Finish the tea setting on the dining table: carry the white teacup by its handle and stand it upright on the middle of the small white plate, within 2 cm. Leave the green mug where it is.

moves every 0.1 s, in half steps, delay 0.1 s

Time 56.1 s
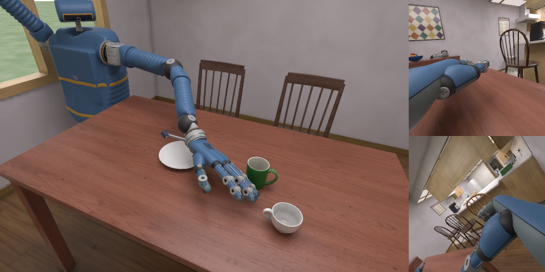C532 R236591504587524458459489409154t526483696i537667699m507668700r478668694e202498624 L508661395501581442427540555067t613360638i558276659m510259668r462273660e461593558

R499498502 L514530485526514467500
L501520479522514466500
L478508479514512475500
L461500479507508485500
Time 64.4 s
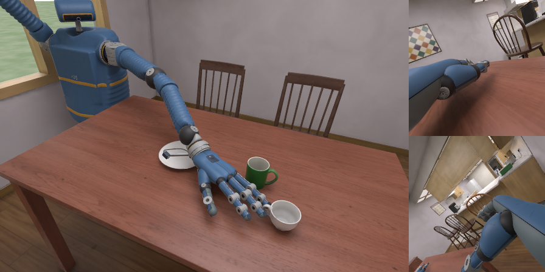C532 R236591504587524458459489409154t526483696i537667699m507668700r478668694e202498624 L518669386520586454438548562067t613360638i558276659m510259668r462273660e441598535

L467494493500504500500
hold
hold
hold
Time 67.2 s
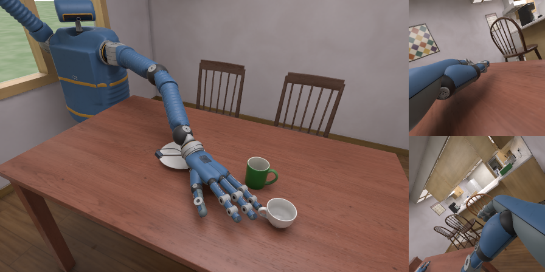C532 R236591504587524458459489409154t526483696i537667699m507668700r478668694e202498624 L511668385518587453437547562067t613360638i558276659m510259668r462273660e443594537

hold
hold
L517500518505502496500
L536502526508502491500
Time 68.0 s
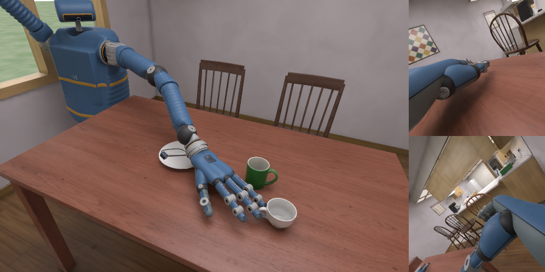C532 R237591504587524458459489409154t526483696i537667699m507668700r478668694e202498624 L517669389522588457438546564067t613360638i558276659m510259668r462274660e443595537

L499492557500492500500
L502492563500494500500
L507496552501496503500
L510500528
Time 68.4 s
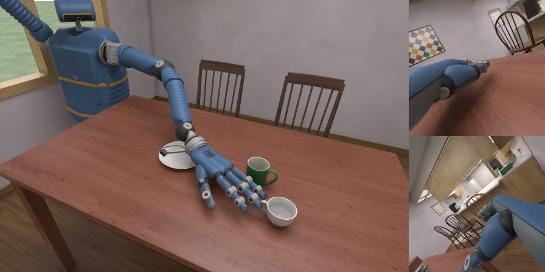C532 R236591504587524458459489409154t526483696i537667699m507668700r478668694e202498624 L518668396525587458436548560067t613360638i558276659m510260668r462273660e451591545

L507502497502502504500
L500498474503508502500
L495494471501510498500
L496488481498512496500
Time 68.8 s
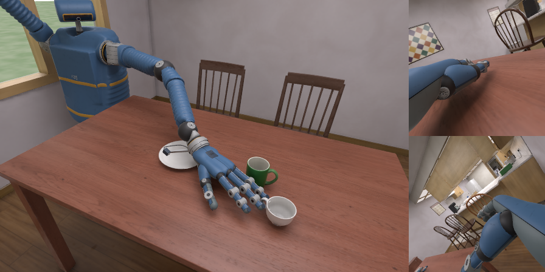C532 R236591504587524457459489410154t526483696i537667699m507668700r478668694e202498624 L520670395522588459436545563067t613360638i558276659m510260668r462274660e451592545

L493490496496512495500
L486494507495514497500
L471496505497516498500
L456498491496518499500
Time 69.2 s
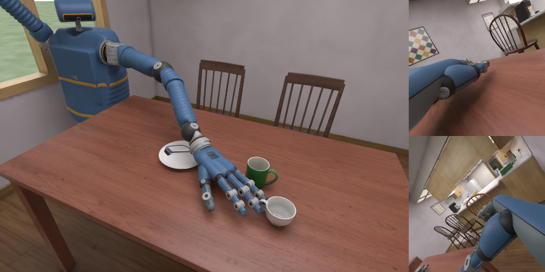C532 R237591504587524458459489409154t526483696i537667699m507668700r478668694e202498624 L518669393520587455443548567067t613360638i558276659m510260668r462274660e450592544

L453498484498516499500
hold
L482496498
L494496506
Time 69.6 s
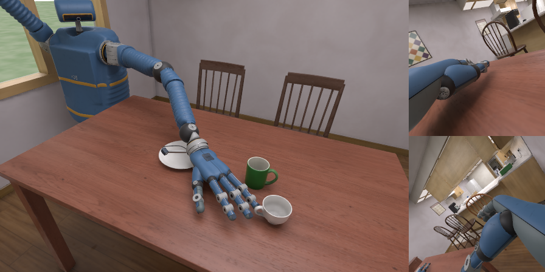C532 R236591504587524457459489409154t526483696i537667699m507668700r478668694e202498624 L512670390518587454448548571067t613360638i558276659m510260668r462274660e449593543

hold
L496496507
L497496505499498502500
L503494502499490504500
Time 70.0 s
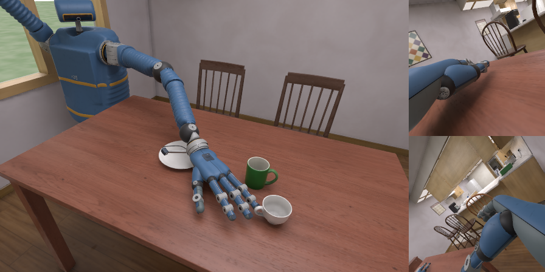C532 R237591504587524458459489409154t526483696i537667699m507668700r478668694e202498624 L513670390517587453448548571067t613360638i558276659m510260668r462274660e449593543

L510492499501478506500
L508492505503476507500e459496457
L504492517503478502500
L499492535502484501500
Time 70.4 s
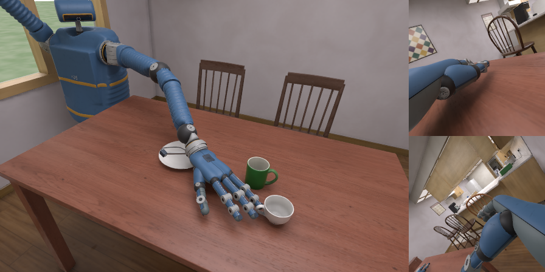C532 R236591504587524457459489410154t526483696i537667699m507668700r478668694e202498624 L514670389519588456440546565067t613360638i558276659m510260668r462274661e446592540

L497492553501488498500
L500492562500492500500
L503494562
L509498542502498501500
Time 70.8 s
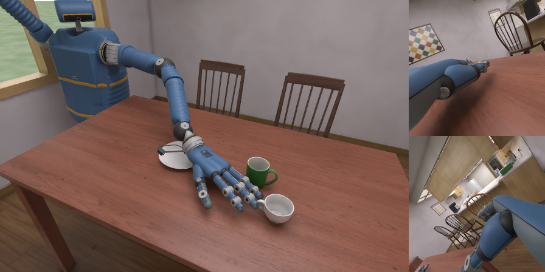C532 R237591504587524458459489409154t526483696i537667699m507668700r478668694e202498625 L515669396523587457435547560067t613360638i558276659m510260668r462274660e451589546

R499498502 L510500518
L505500492503504502500
L501498477502508501500
R499498502 L500494478498512499500
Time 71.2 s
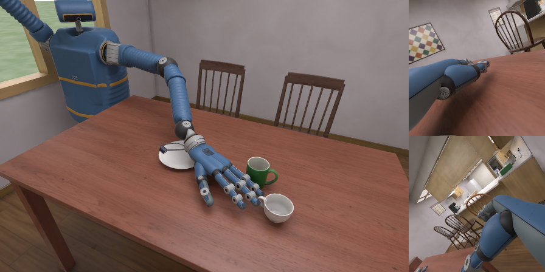C532 R236591504587524457459489410154t526483696i537667699m507668700r478668694e202498624 L516670398522588458435546561067t613360638i558276659m510260668r462274660e454589549

L496492483497514498500
L489494495497516498500
L475494498497518498500
L463496483497518498500
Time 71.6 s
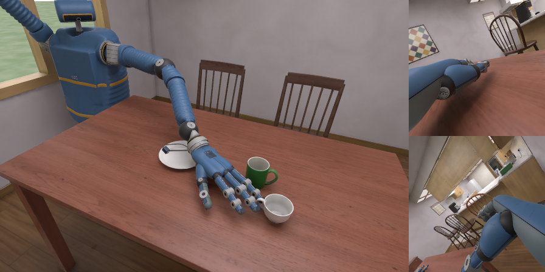C532 R237591504587524458459489409154t526483696i537667699m507668700r478668694e202498624 L516670395519588455441546566067t613360638i558276659m510260668r462274660e451589546

L459496468497518498500
L469498470
L480496482
hold
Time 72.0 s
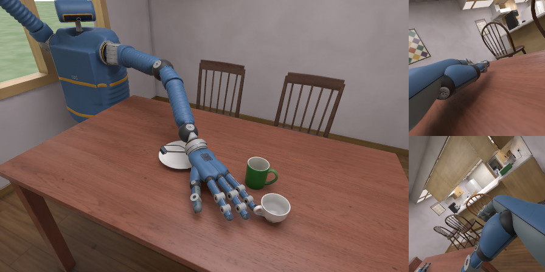C532 R236591504587524457459489410154t526483696i537667699m507668700r478668694e202498624 L510670390515587453448547571067t613360638i558276659m510260668r462274660e449590543

hold
R499496504
hold
hold
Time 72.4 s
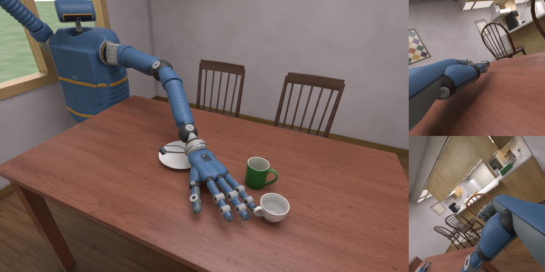C532 R236591504587524458459489409154t526483696i537667699m507668700r478668694e202498624 L510670389515587453448548571067t613360638i558276659m510260668r462274660e448590542

hold
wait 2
L490490493493492510500
L484484477486482522500
L480480465480474530500
